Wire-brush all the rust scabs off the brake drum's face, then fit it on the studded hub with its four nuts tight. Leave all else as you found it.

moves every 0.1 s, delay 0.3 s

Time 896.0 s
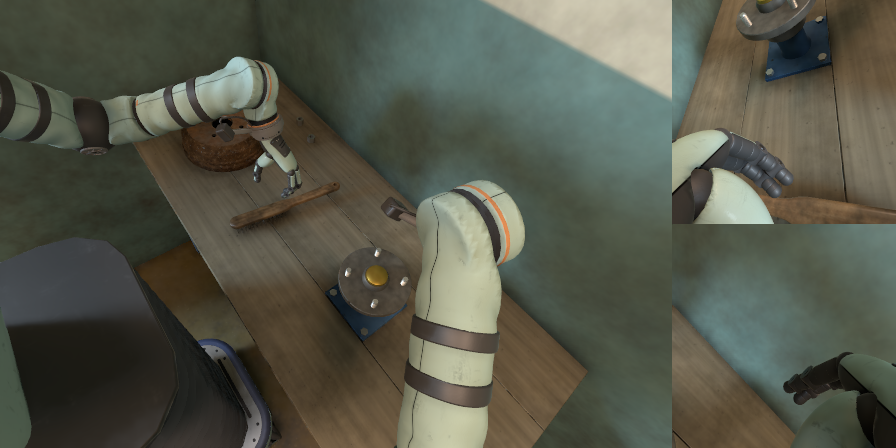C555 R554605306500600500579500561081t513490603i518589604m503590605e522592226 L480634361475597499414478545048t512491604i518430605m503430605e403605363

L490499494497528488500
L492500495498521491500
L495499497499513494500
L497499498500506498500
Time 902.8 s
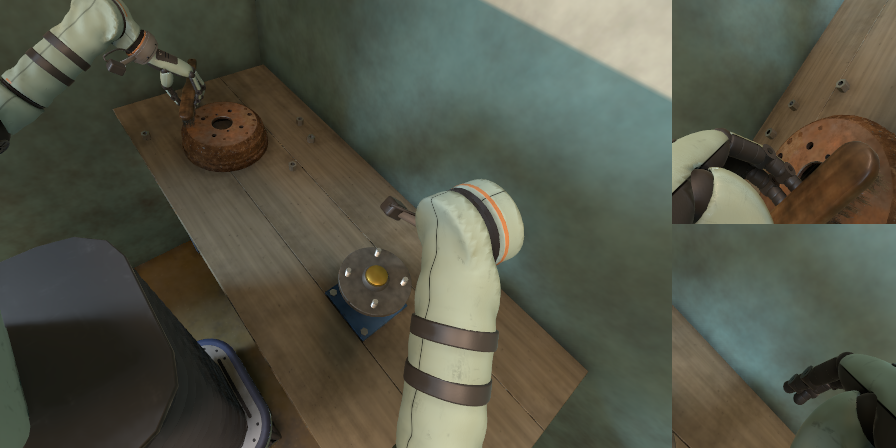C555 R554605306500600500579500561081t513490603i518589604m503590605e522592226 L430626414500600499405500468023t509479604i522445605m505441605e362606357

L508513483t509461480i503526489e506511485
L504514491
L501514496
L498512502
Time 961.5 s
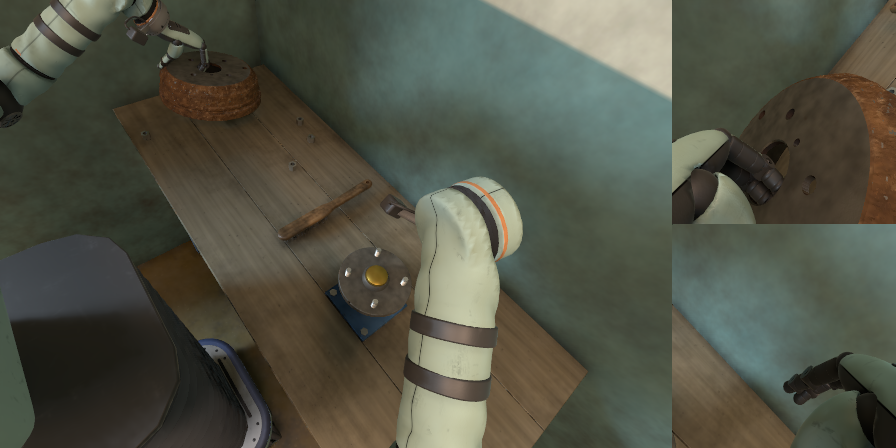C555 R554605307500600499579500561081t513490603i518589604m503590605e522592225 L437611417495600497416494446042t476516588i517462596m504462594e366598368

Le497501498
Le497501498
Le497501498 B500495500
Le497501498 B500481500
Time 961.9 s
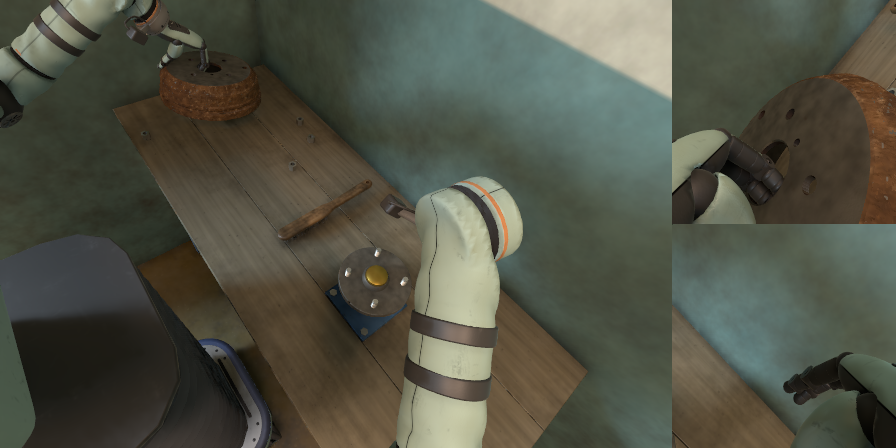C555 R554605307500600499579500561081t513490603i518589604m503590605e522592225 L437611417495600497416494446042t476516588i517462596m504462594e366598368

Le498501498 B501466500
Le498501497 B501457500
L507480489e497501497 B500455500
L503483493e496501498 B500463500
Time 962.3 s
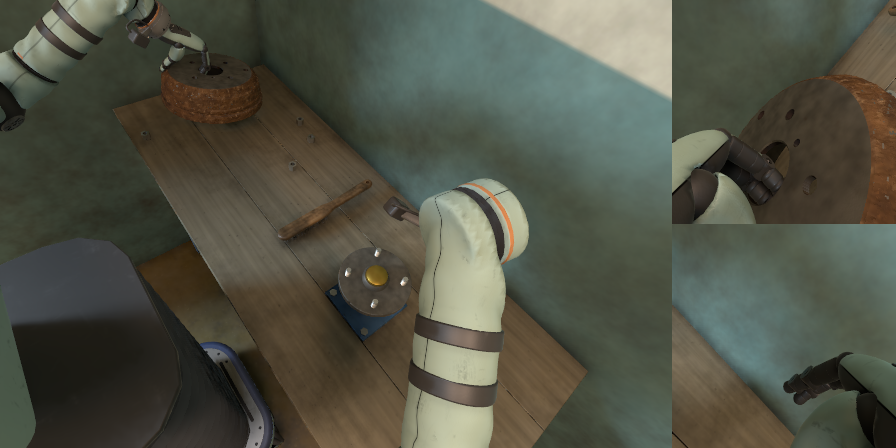C555 R557604303501600499579500561081t513490603i518589604m503590605e526592219 L440613413495600496416494445042t477516589i517462597m504462594e371598362

L496487500502500495500e497501497 B500478500
Le498501497
Le499501499
L493491505e499501500
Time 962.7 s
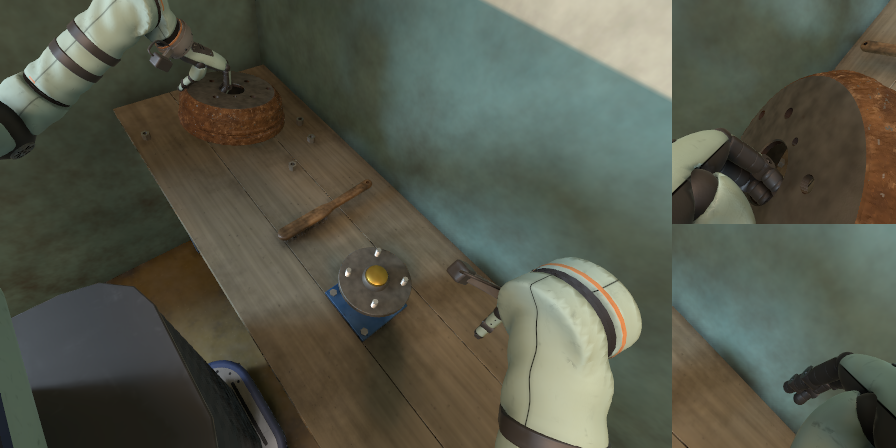C555 R570606286499600501579500561081t513490603i518589604m503590605e536592207 L454610396494600498416494446041t476516589i517463596m504462594e380598349

Le499501500
hold
hold
hold
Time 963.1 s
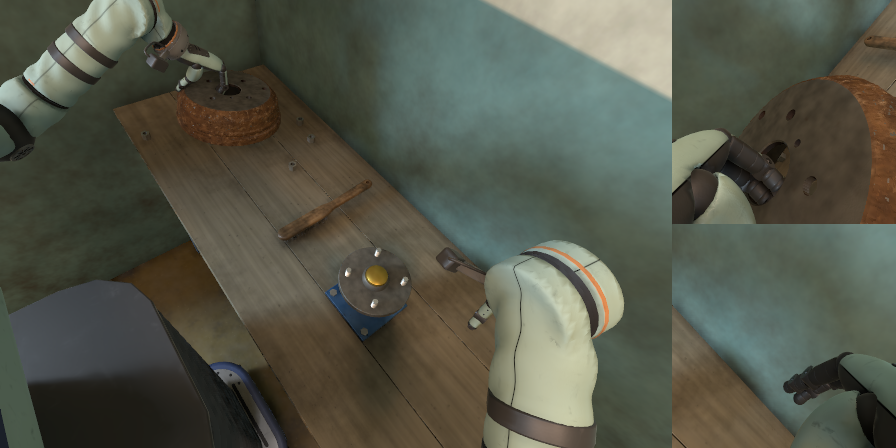C555 R567604291500600499579500561081t513490603i518589604m503590605e536592207 L450613401496600496416495445041t476516588i517462597m504462594e380599349

L498485498502500496500
hold
hold
L501485494502500498500
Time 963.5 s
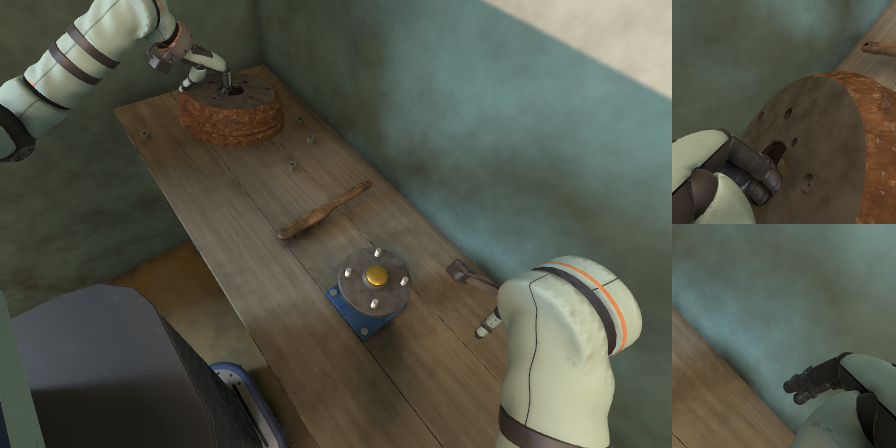C555 R568605288500600500579500561081t513490603i518589604m503590605e536592207 L452611399496600497416495446041t476516589i517462596m504462594e380598349

L504483490
L507483488
L508483488503499496500
L509485485503498495500
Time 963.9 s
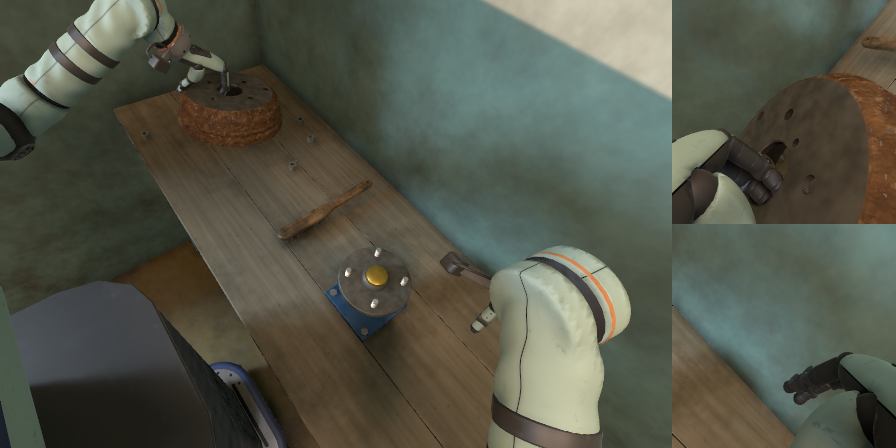C555 R568605289500600499579500561081t513490603i518589604m503590605e536592207 L452612398494600497416493446041t476516589i517462596m504462594e380598350

L512486481
L517486476503498496500e512508496
L521485471503498496500e515510496
L525485467503497496500e516508497
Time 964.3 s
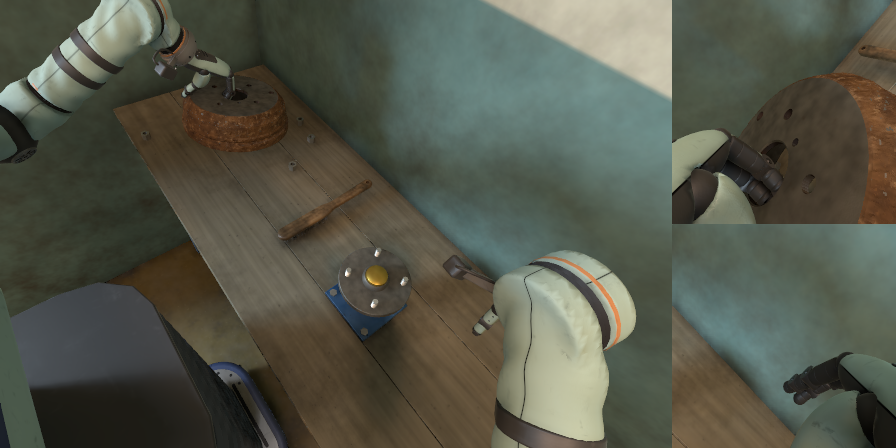C555 R568605289500600499579500561081t513490603i518589604m503590605e536592207 L457612392495600498418495444041t476516589i517462596m504462594e381599349

L527485464504497496500e518508497
L528486463504497495500e521508496
L527486462503497495500
L527486462503497496500
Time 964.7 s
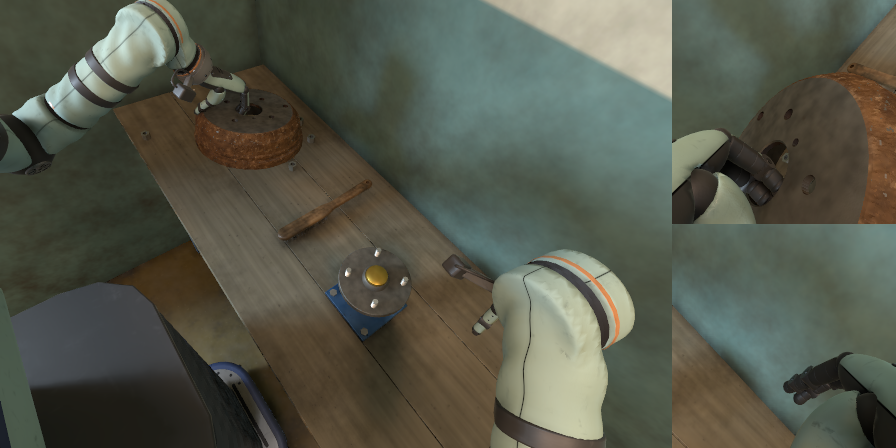C555 R568605289500600499579500561081t513490603i518589604m503590605e536592207 L466612380496600500420496440040t476515589i517463596m504463593e388604346

L527486462504497496500
L528487463504496496500
L528487462503496496500
L528486462503497496500
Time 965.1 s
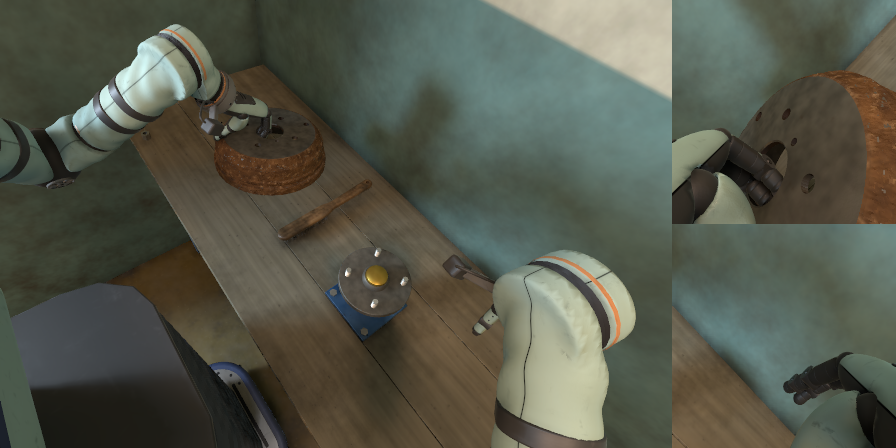C555 R568605289500600499579500561081t513490603i518589604m503590605e536592207 L478612365497600502423499436041t477516589i517463596m504463594e399607343

L527486462504497496500
L527486462504497496500
L527486463504497496500
L527487463504497496500e532499484
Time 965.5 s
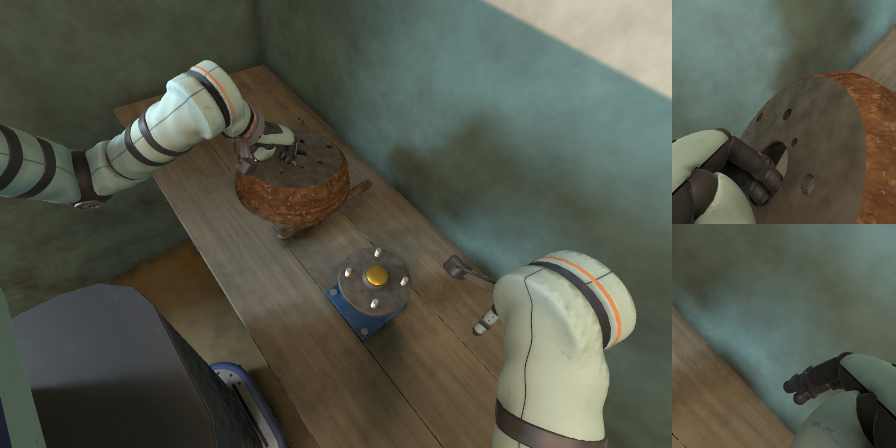C555 R569605289500600499579500561081t513490603i518589604m503590605e536592207 L491613350497600503427500432040t476515588i517463596m504463594e414611336

L527487462504497496500e530495489
L526487463504497496500e531494486
L526487464504496496500e531494482
L526487464504496496500e530493480
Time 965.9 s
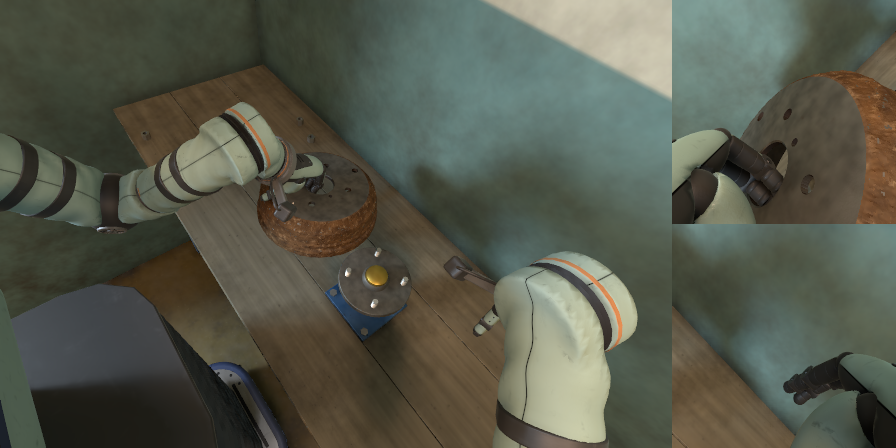C555 R569605288500600500579500561081t513490603i518589604m503590605e536592207 L505613332497600506431503428040t476515588i517463596m504463594e427612327

L525486464504497496500e529491480
L522486467504498496500e527489486
R497497498 L519486471504498496500e524487494
L516486477503498496500e522486499
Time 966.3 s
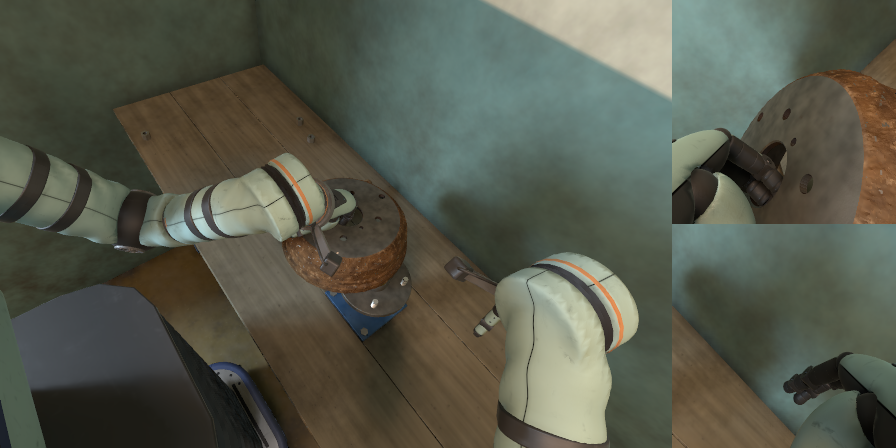C555 R569605288500600500579500561081t513490603i518589604m503590605e536592207 L515614319497600508435504424040t476515589i517463596m504463594e440610317

L512486481503498496500e519486501
L508486486e515488502
L505486490503499497500e511490502
L502486493e509492503
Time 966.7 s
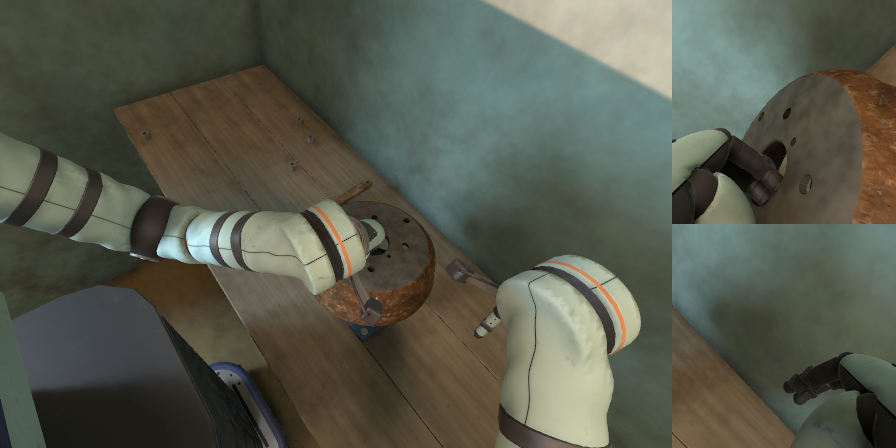C555 R569605288500600500579500561081t513490603i518589604m503590605e536592207 L523614308498600509437506422040t476515588i517463595m504463594e448605314

L500485495e507493504
L499485497503500496500e505495503
Le503496502
hold
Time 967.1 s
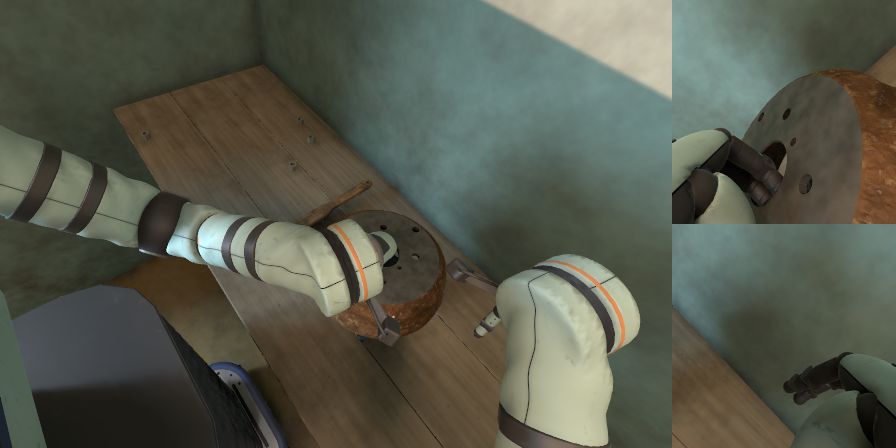C555 R569605288500600500579500561081t513490603i518589604m503590605e536592207 L526614305498600509438506422040t476515588i517463595m504463594e451602314

hold
L497487499e503496504
L497488499504500497500e504495507
L497489499e504495507
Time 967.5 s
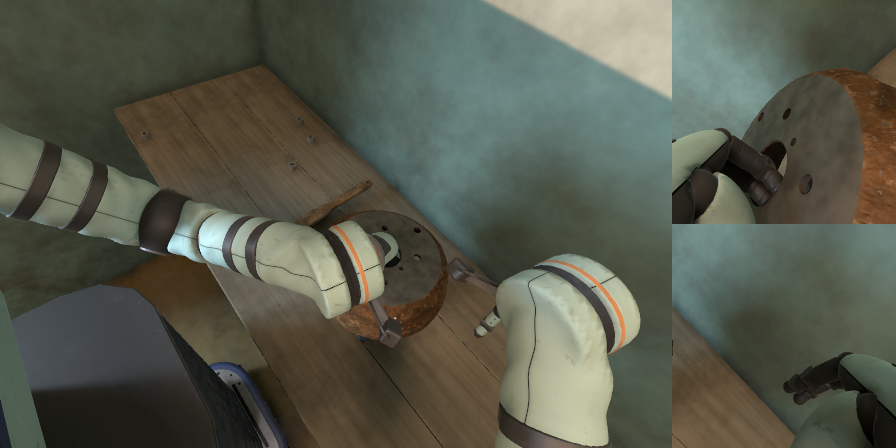C555 R569605288500600500579500561081t513490603i518589604m503590605e536592207 L526614305498600509438506422040t476515588i517463595m504463594e451602314

L497489499e504495507
L497490498504500498500e504494507
L497492498e504493507
L497495499505500498500e504493509
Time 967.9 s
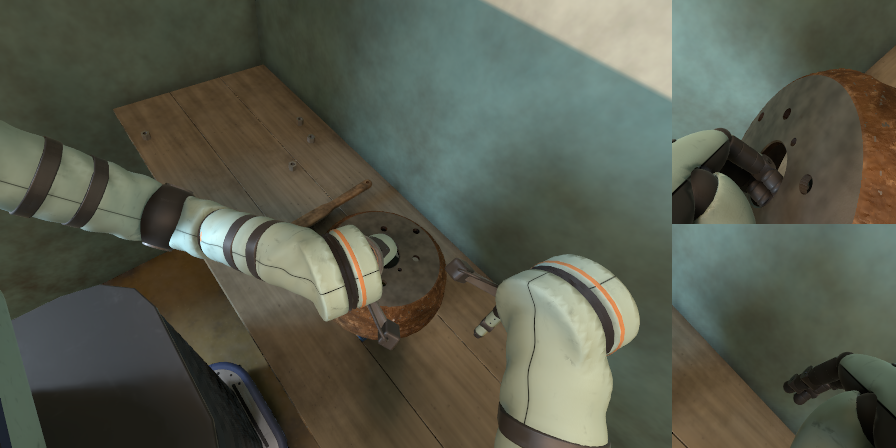C555 R569605288500600500579500561081t513490603i518589604m503590605e536592207 L526615305498599510438507422040t476515588i517463595m504463594e452601317

L497498499506501498500e504494509
L497500499506501499500
L497501498506501499500
L497501498
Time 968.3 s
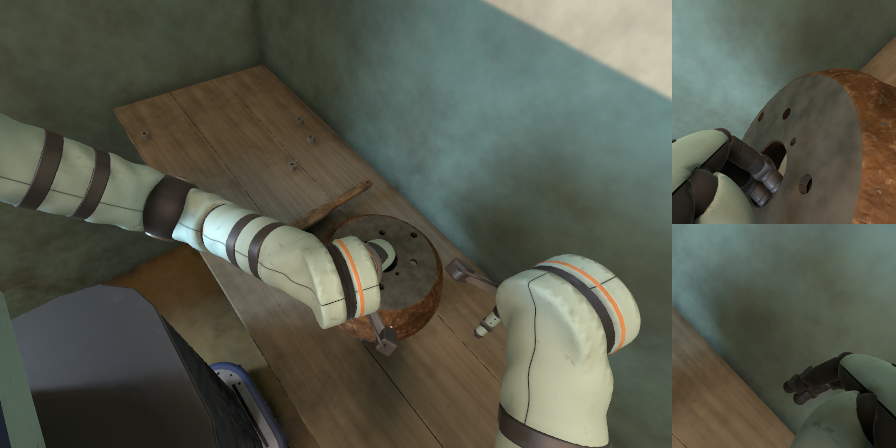C555 R569605288500600500579500561081t513490603i518589604m503590605e536592207 L526619305496599514437508422040t476515588i517464595m504463594e452600320

L497502498504500498500
L497502498e503495504
L498502498
L498500499
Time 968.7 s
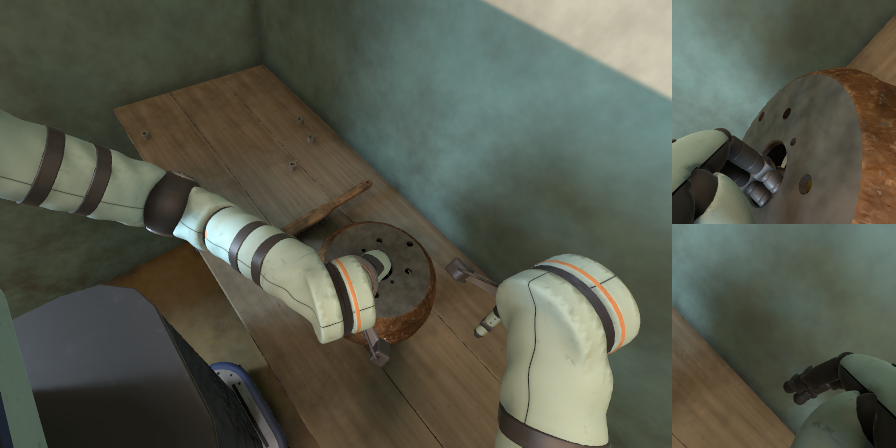C555 R569605288500600500579500561081t513490603i518589604m503590605e536592207 L525627305493598517437509423039t476515588i517464595m504463594e452600321

L498497499
L498494498
L498492498
L498492498
